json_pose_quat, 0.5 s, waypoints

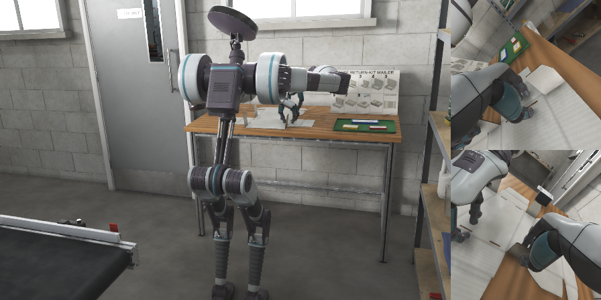R 871 -133 889, -1 4 -100, -1 100 4, 17, tips 22 38 153, 30 77 154, 6 75 154. L 702 -128 850, 16 -3 -99, -2 100 -3, 28, tips 22 -33 153, 30 -82 155, 6 -82 154. Base. Camera -1723 -639 1519, 88 34 -33, 34 -94 -5
{"right": {"position": [0.871, -0.133, 0.889], "rotation": [0.005, 0.004, -1.000, -0.020], "gripper": 0.017, "thumb": [0.022, 0.038, 0.153], "index": [0.030, 0.077, 0.154], "middle": [0.006, 0.075, 0.154]}, "left": {"position": [0.702, -0.128, 0.850], "rotation": [0.081, -0.012, 0.997, -0.015], "gripper": 0.028, "thumb": [0.022, -0.033, 0.153], "index": [0.030, -0.082, 0.155], "middle": [0.006, -0.082, 0.154]}, "base": [0.000, 0.000, 0.000]}

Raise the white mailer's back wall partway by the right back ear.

{"right": {"rotation": [0.003, 0.009, -1.000, -0.021], "gripper": 0.004, "thumb": [0.021, 0.044, 0.153], "index": [0.030, 0.068, 0.154], "middle": [0.006, 0.066, 0.154]}, "left": {"position": [0.702, -0.128, 0.836], "rotation": [0.083, -0.012, 0.996, -0.016], "thumb": [0.021, -0.034, 0.153]}, "base": [0.000, 0.000, -0.001]}
